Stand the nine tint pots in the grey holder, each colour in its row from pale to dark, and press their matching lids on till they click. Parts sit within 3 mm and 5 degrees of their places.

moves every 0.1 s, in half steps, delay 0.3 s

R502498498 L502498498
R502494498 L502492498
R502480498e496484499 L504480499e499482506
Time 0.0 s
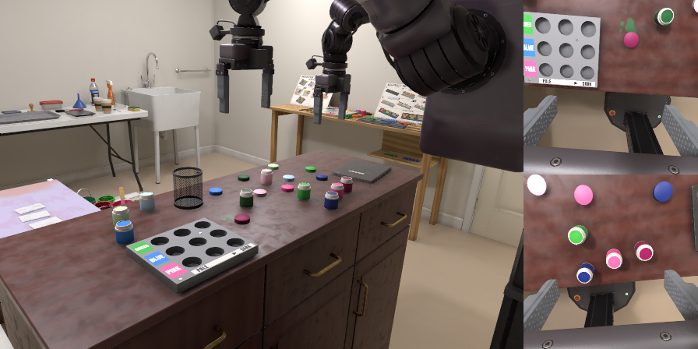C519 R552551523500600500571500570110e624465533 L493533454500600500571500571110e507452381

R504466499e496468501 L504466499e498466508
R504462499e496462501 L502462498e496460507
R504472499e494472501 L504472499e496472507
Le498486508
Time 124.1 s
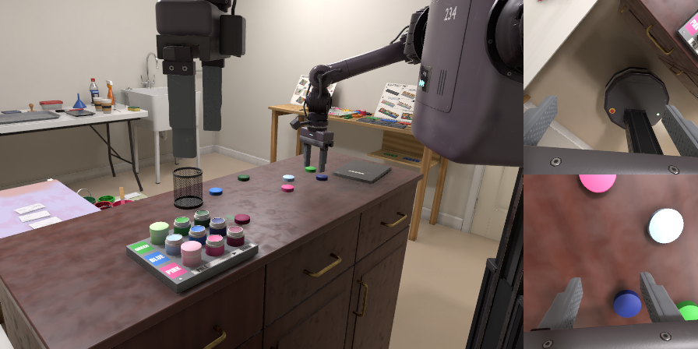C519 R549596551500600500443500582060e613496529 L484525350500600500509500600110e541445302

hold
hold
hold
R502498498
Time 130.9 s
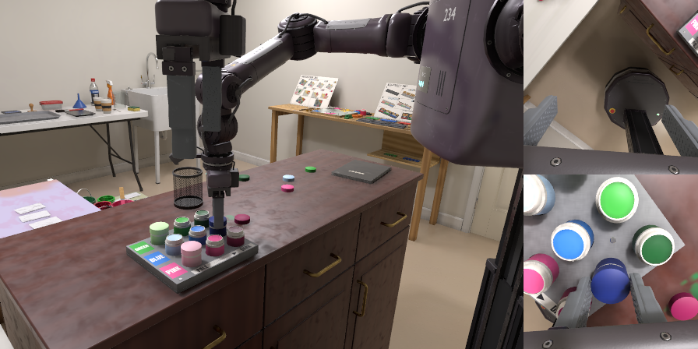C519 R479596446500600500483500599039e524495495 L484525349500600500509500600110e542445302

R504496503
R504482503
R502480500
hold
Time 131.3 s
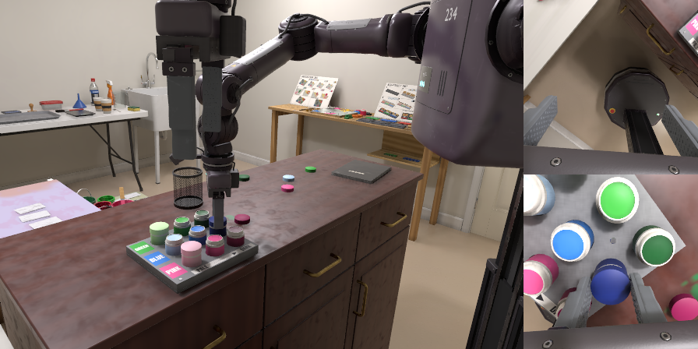C519 R479597446500600499483501599039e524495495 L484526349500600500509500600110e542445302

hold
hold
R502498500
hold
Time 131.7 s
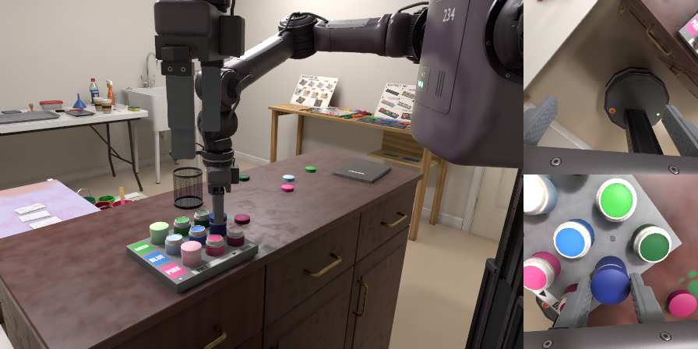C519 R479594446500600499483501599039e525494496 L484526349500600500509500600110e542445302

R502506500
R502514500500500500510
R504512501
hold
hold
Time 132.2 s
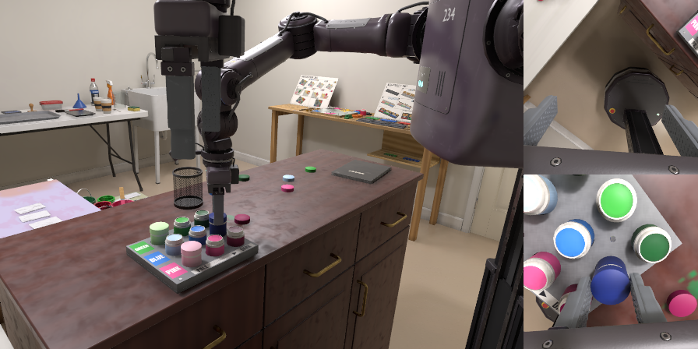C519 R479595446500600499483501599039e525494496 L484526349500600500509500600110e542445302

hold
hold
hold
hold
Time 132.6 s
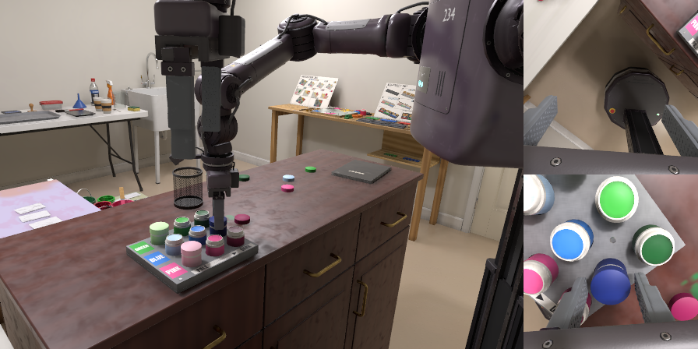C519 R479597446500600499483501599049e525495496 L484526349500600500509500600110e542445302

R502470502e498478500
R505446507500500500511
R515452528
R528476551
R536498573
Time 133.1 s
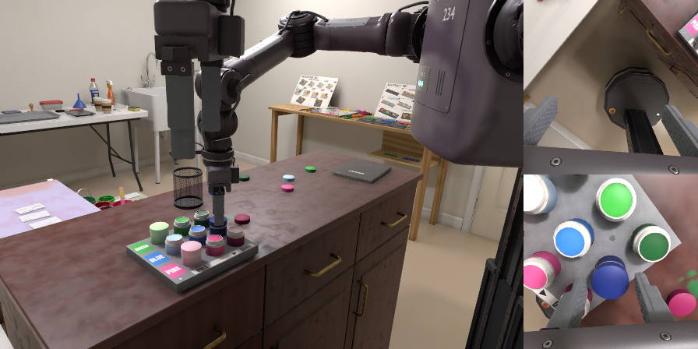C519 R479592447500600499483501599049e525493496 L484526349500600500509500600110e542445302

R538516583502500500500
R537528579
R535536568e537508538
R527540548
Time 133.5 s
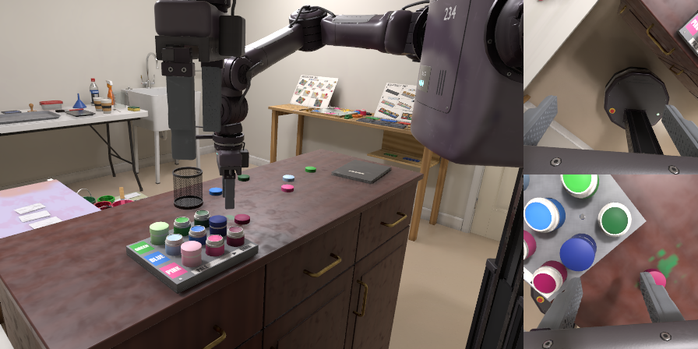C519 R485589459500600500483500599060e532490505 L484526349500600500509500600110e542445302

R516536532
R509522516
R503506505
hold
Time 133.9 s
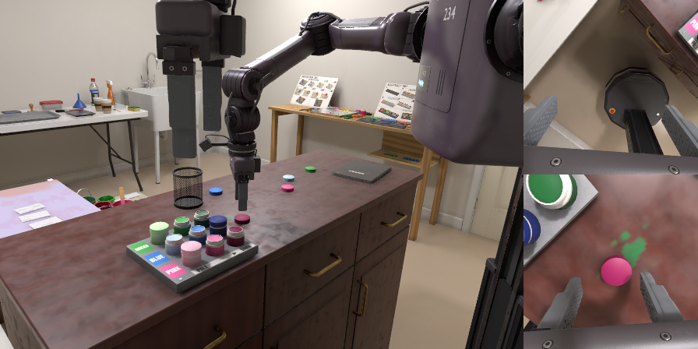C519 R491596471500600500483500599060e540492514 L484526350500600500509500600110e542445302

hold
hold
hold
R503498496
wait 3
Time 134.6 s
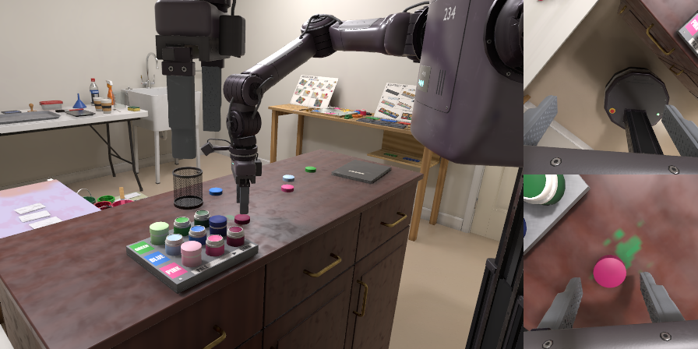C519 R492599474500600500483500599060e541493515 L484526350500600500509500600110e542444302

R504516501
R504532501
R504534501
R500528500
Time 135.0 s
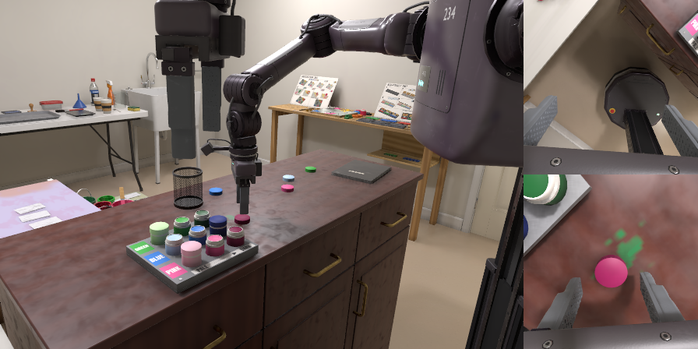C519 R492599473500600500483500599060e541493515 L484526349500600500509500600110e542445302

R500518498
R502508498500500502460
R504504501500500502460
R504502501500500500460
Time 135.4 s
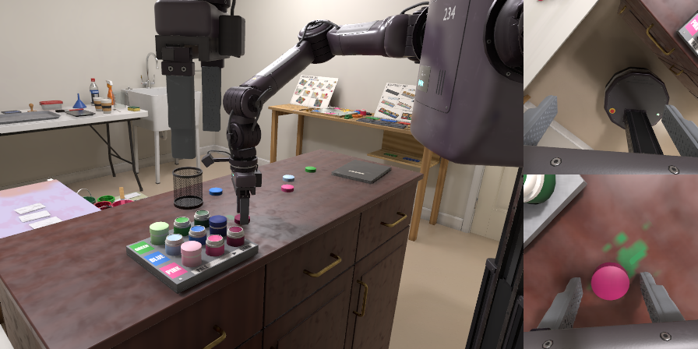C519 R492606473500600500483500599060e540497514 L484526350500600500509500600110e542445302

hold
hold
R500498500500500500460
R500498500500500500461
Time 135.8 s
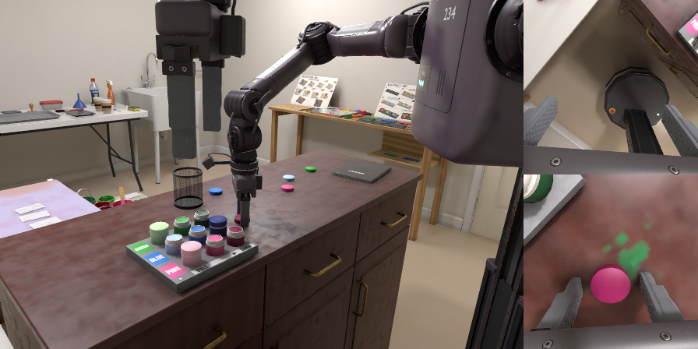C519 R492608473500600500483500599058e540497514 L484526350500600500509500600110e542445302

R502498498
hold
hold
hold
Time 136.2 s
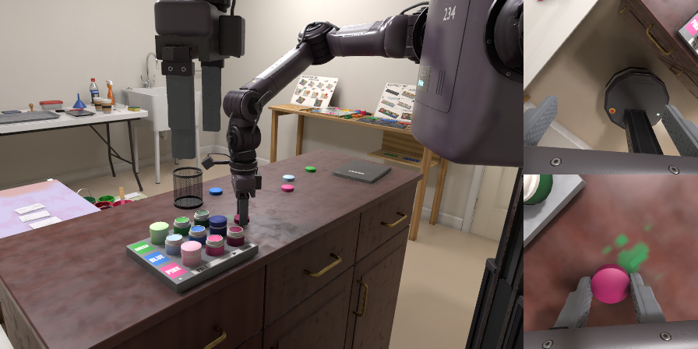C519 R492608473500600500483500599039e539497514 L484526350500600500509500600110e542445302

R502472498
R502446492e502472502 Le495500503
R501438476e493470496
R501440457e484476487
R498446440e474482476
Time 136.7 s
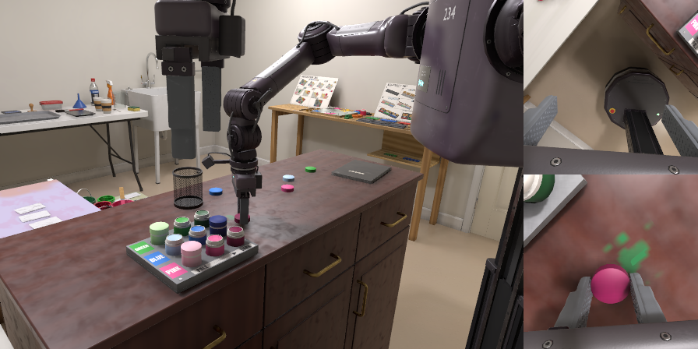C519 R492605473500600500483500599039e540496514 L484526350500600500509500600110e542445302

R496456428e464488464
R496470418e458492457
R497478416e457496452
R498486418e457498448
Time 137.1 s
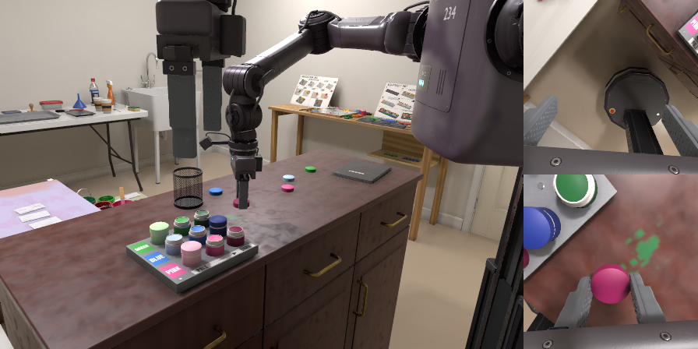C519 R491594466500600500483500599039e538491512 L484525350500600500509500600110e542444302

R498492422
R499502436
R499512455
R502510478
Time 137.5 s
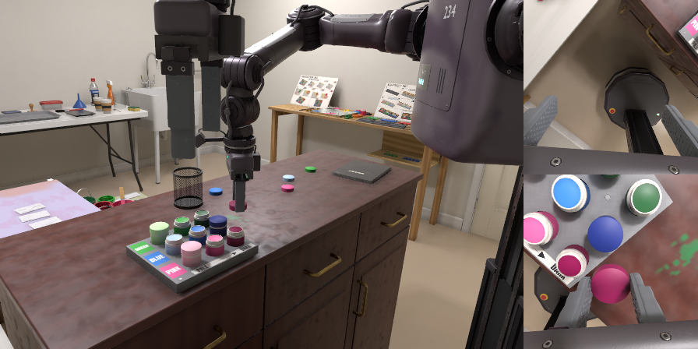C519 R490587446500600500484500599039e529489502 L484526349500600500509500600110e541444302

hold
hold
hold
R502500500
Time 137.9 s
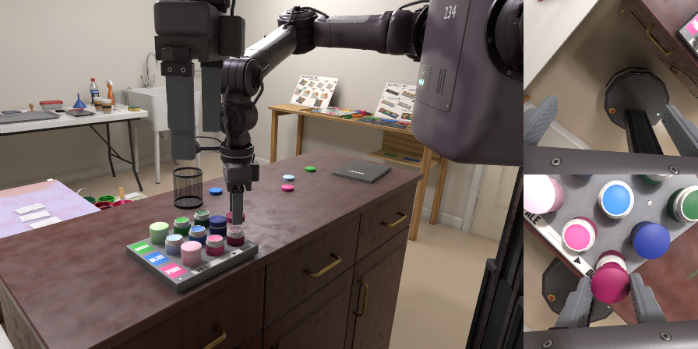C519 R490589436500600501483499599039e524491494 L484526349500600500509500600110e541444302

hold
R502508500
R502524502
R502530502
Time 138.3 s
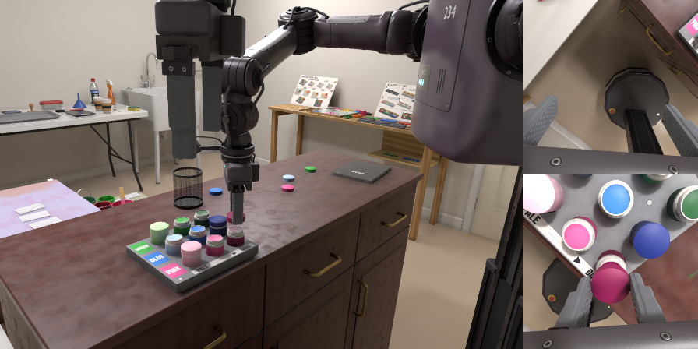C519 R490589436500600500483500599039e524491494 L484526349500600500509500600110e542444302

R502524502
R504518501
R504518501
R502514500
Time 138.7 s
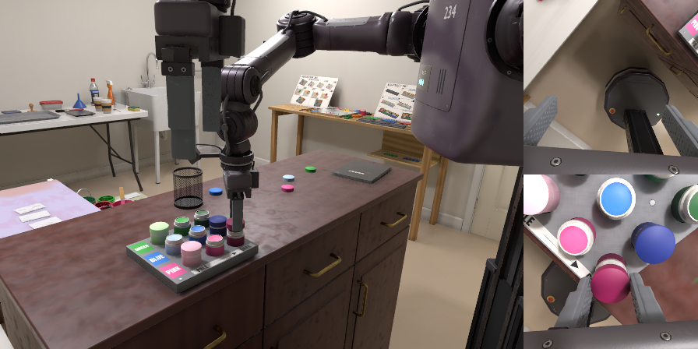C519 R489593436500600500483500599039e524494494 L484526349500600500509500600110e541444302

R502514500
R502514500
hold
R502506500
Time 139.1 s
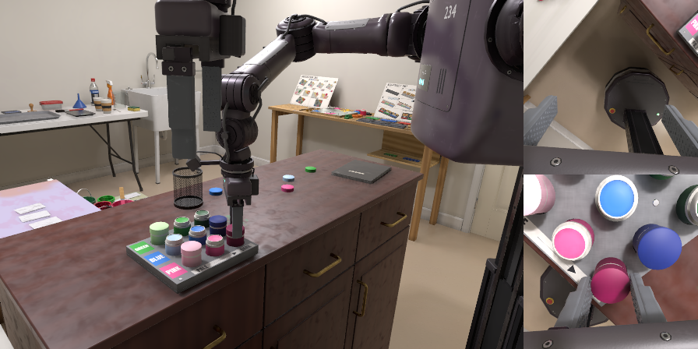C519 R490596436500600500483500599039e523496493 L484525349500600500509500600110e541444302

R502490500e500488500
R502482500
hold
hold
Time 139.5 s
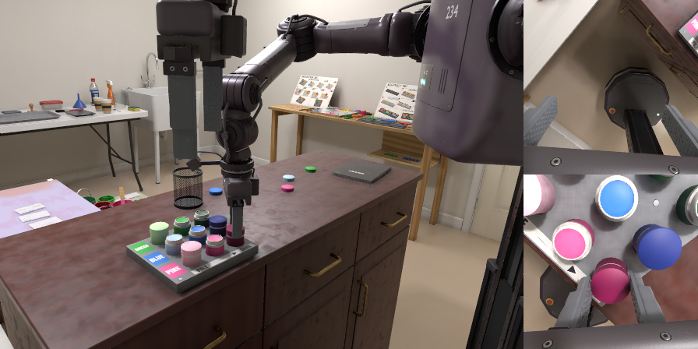C519 R490596436500600501483499599039e523496493 L484526349500600500509500600110e541444302

R504496501
hold
hold
hold
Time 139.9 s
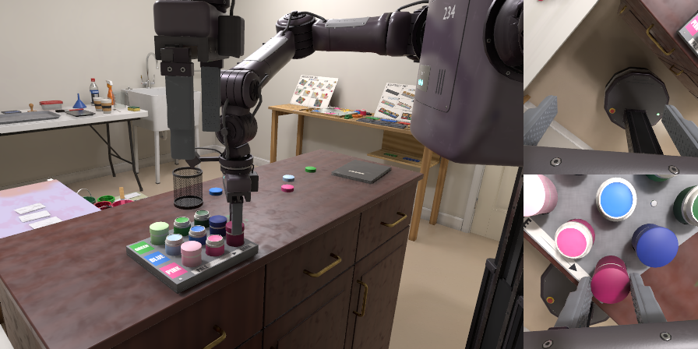C519 R489594436500600500483500599039e523494493 L484526349500600500509500600110e542444302

R502506500
R504512501500500500510
R504510501
hold
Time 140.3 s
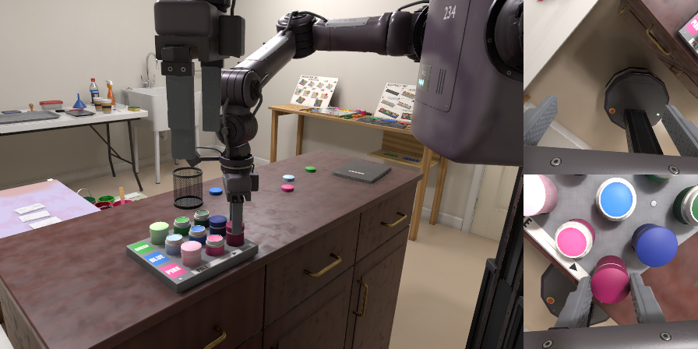C519 R489594436500600500483500599039e523494494 L484526349500600500509500600110e542444302

hold
hold
hold
hold
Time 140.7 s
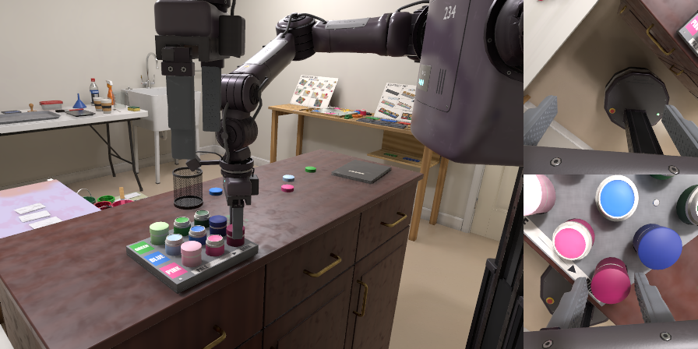C519 R490596436500600500483500599049e523495493 L484526349500600500509500600110e542444302

hold
R502498502
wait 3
R504472503
R504446509500500500511
R508452532500496500500
R510472561500492500500
R509492584500490500500e537486550
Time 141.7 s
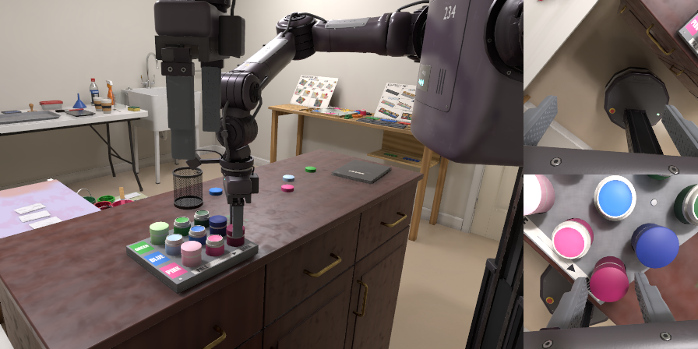C519 R489594436500600500484500599049e524494494 L484526349500600500509500600110e542444302

R505506595500490500500e542490554
R502510598498490500500e545498550
R498510600500490500500e545500548
R492510598500490502500e541500539
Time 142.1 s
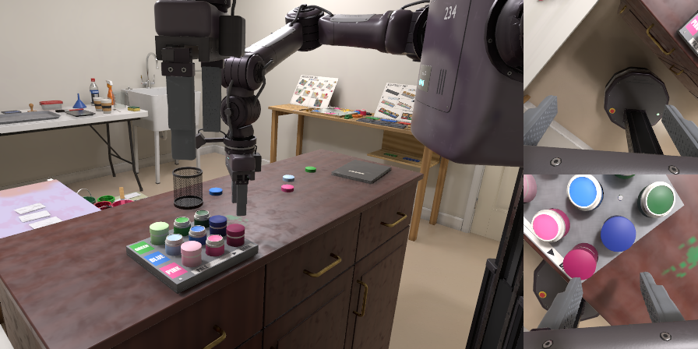C519 R491587448500600501478499598060e530489504 L484526349500600500509500600110e542445302

R488512598500490500500e533500529
R485512595502490500500e523502519
R479510594502490500500e514502511
R474510595500490500500e507500506
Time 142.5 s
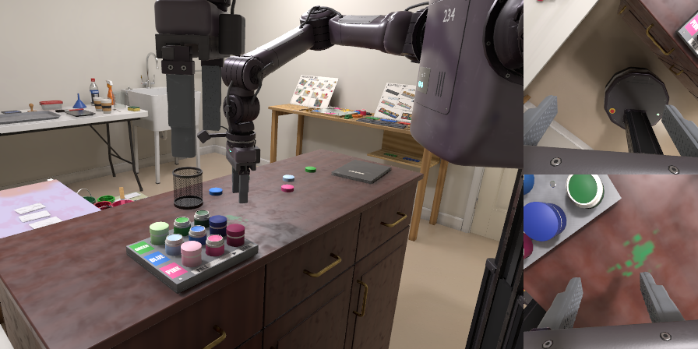C519 R490590470500600499471501596060e541488515 L484525350500600500509500600110e542445302

R469510592500490500500
R464510588502490502500
R462510586502490500500
R461508582500490500500
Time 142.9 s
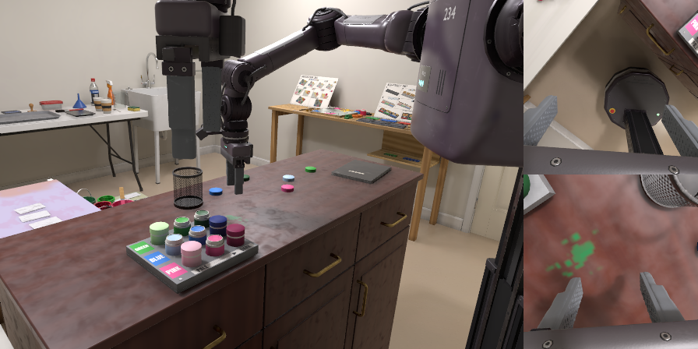C519 R486592489500600500464500593060e545489518 L484526350500600500509500600110e542445302

R458508573500490502500
R466518556502490502500
R478522538502492500500
R490514518502496500500
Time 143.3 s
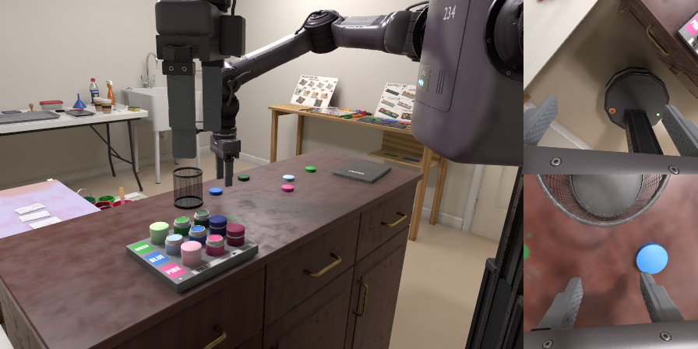C519 R476595511500600499456501590060e542490516 L484526350500600500509500600110e542444302

hold
hold
hold
hold
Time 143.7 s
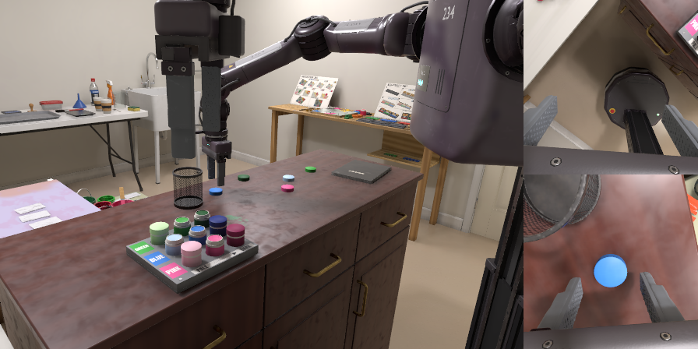C519 R470599521500600499451501587060e537494511 L484526350500600500509500600110e542444302

hold
R503500496
R503500495
hold
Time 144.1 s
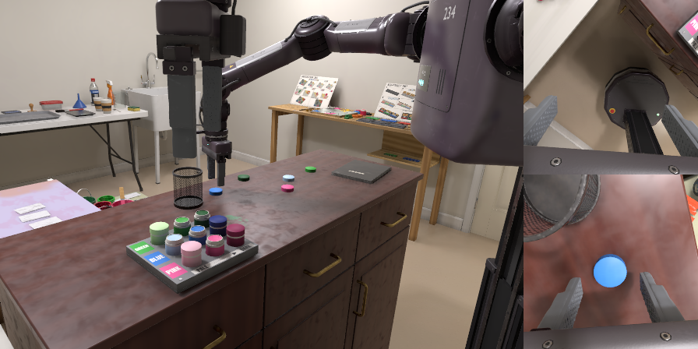C519 R470599521500600500451500587060e537494511 L484525350500600500509500600110e542444302

hold
hold
R502512498
R502528500
R502532498
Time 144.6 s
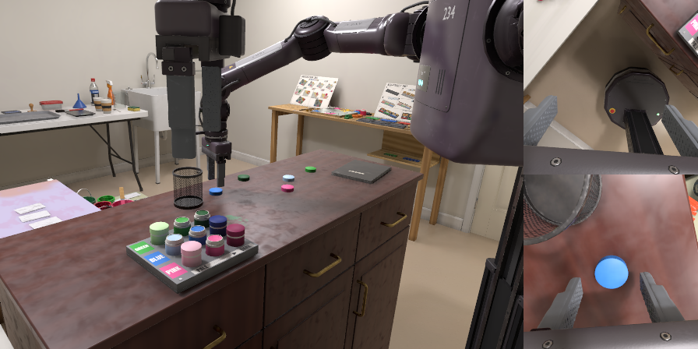C519 R470599520500600500451500587060e537494511 L484526350500600500509500600110e542444302

R504526499
R504516499
R502506498500498500460
R502502498500500500460
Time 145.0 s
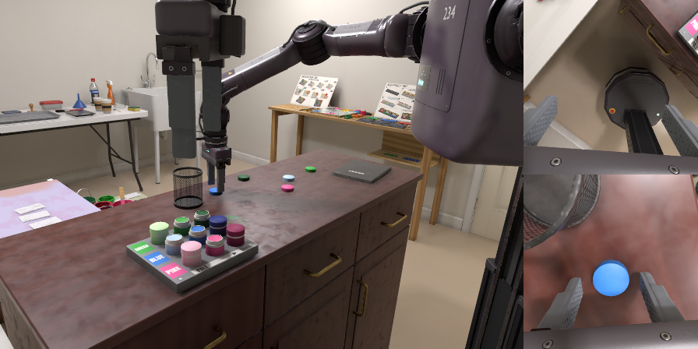C519 R470604520500600500451500587060e535498510 L484526350500600500509500600110e542444302

R504500499500500500460
R504498499500500500460
R502498498500500500460
R502498498500500500490
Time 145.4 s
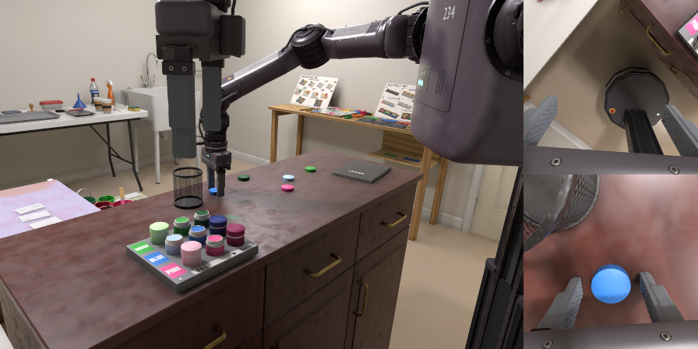C519 R470607520500600500451500587058e535499509 L484526350500600500509500600110e542444302

R502498498500500500490
R504498499500500500490
hold
hold
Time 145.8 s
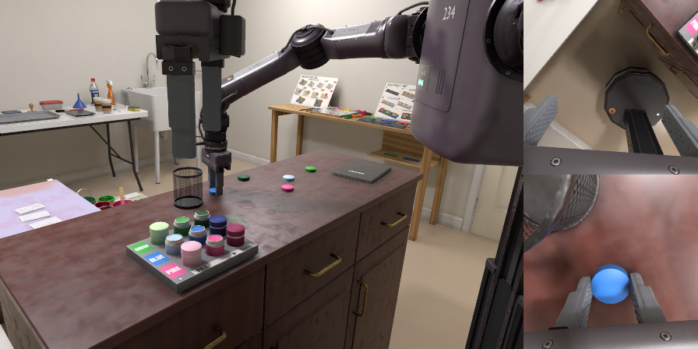C519 R470607520500600499451501587039e535500509 L484526350500600500509500600110e542444302

hold
R502498498
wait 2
R507470495
R513444486
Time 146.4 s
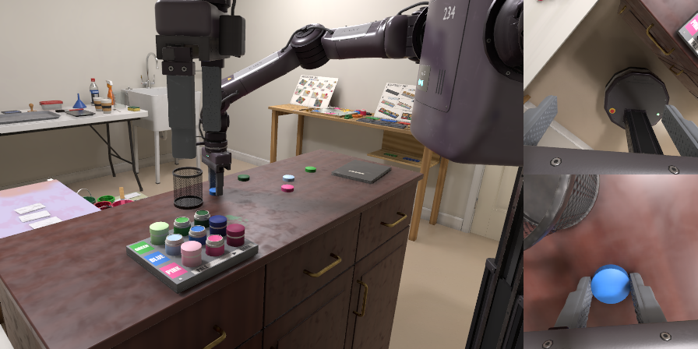C519 R470607520500600499451501587039e535500509 L484526350500600500509500600110e542444302

R528446465500504502500
R543464441500508500500
R548474424500510500500
R549480412500510500500
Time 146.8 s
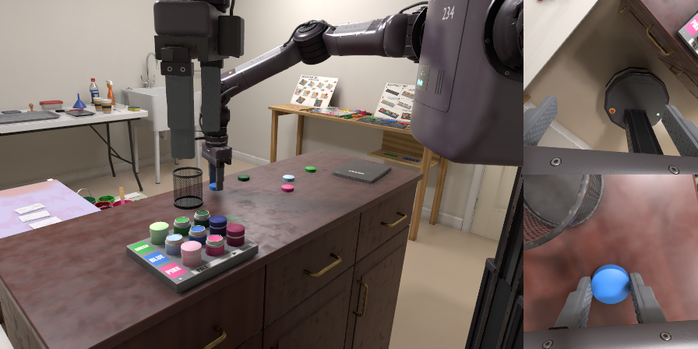C519 R471601519500600500451500587039e537496512 L484526350500600500509500600110e542444302

R542484406500510500500
R536486403500510498500
R526486403498510498500
R518484402498510500500e472496478 Le494500507
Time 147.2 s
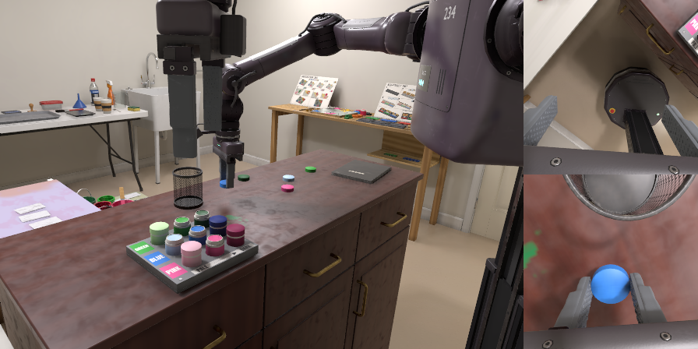C519 R480595504499600500457499590039e546492519 L484525350500600500509500600110e542444302

R508484400500510500500
R498482400500510500500
R487484401500510500500
R479486404500510500500
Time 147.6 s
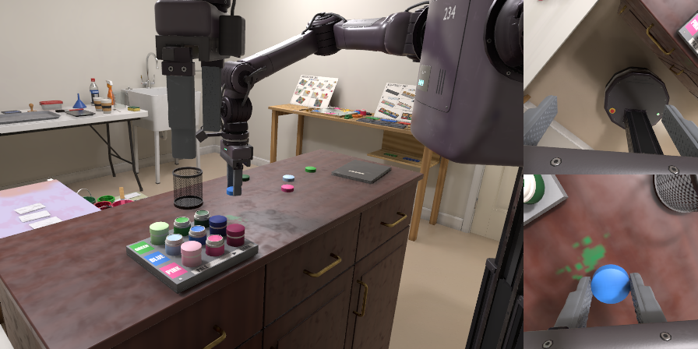C519 R486592482500600500464500593039e544491517 L484526350500600500509500600110e542444302

R469488404498510500500e440498433
R464488409500510500500
R458488416500508500500e447492420
R457492422500508500500e454490417
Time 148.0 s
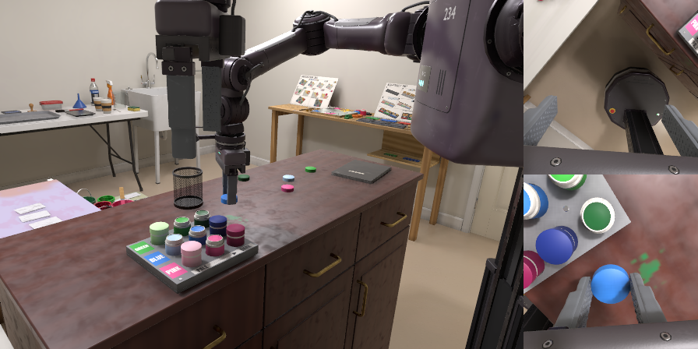C519 R483589460499600501472499596039e533492507 L484526349500600500509500600110e542444302

R459500439500510502500e465500430
R470510457500510502500e474512446
R486510481
hold
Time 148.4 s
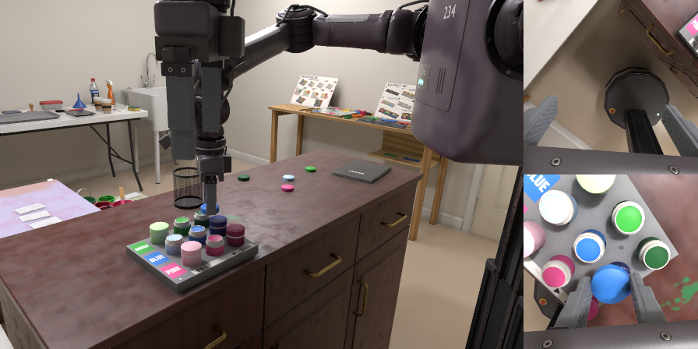C519 R474587441500600501479500598039e522490490 L484526349500600500509500600110e542445302

R504500503
hold
hold
hold
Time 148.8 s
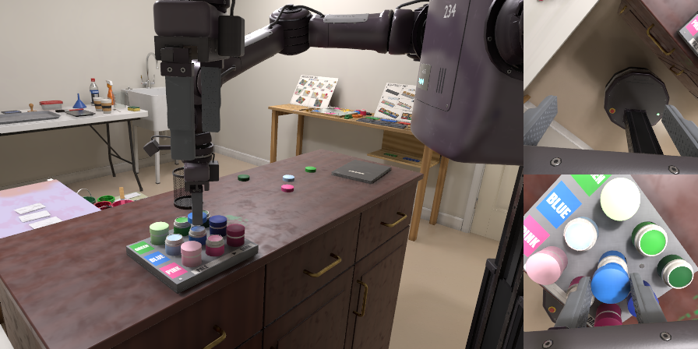C519 R469589435500600501483499599039e519492483 L484526349500600500509500600110e542444302

R502498502
hold
R503498505
hold
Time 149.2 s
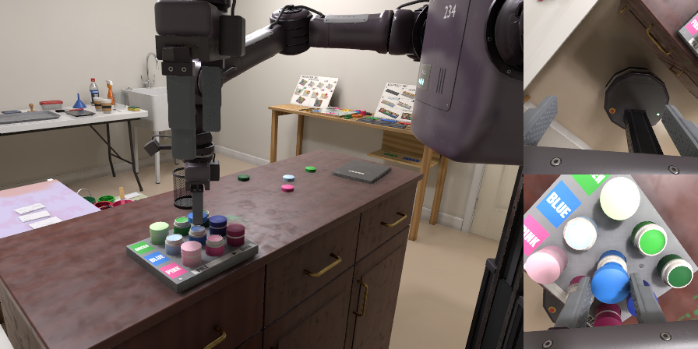C519 R469589435499600500483499599039e519492483 L484526349500600500509500600110e542444302

hold
hold
R502516500
R502530502
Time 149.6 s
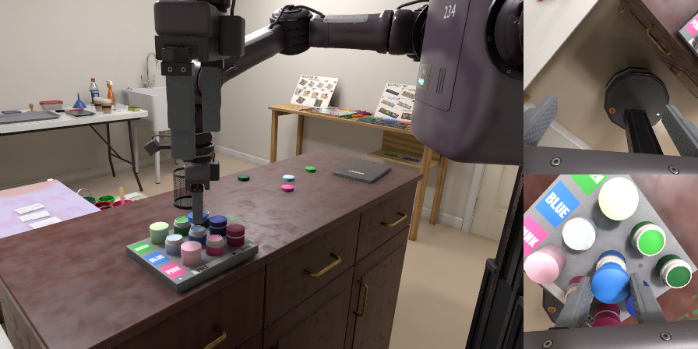C519 R469589436499600500483499599039e519491484 L484526349500600500509500600110e542444302

R502530502
R502520502
R504518501
R502516500
